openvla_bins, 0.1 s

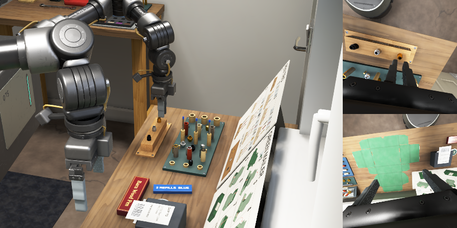R -154 134 1044, 0 87 50, 14 -49 86, 110. L -32 -7 1901, 0 87 49, 26 -48 84, 15. Base. Camera 1022, 1 -87 -50

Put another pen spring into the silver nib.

128 128 128 128 128 128 255 145 127 126 128 128 128 34 128 128 128
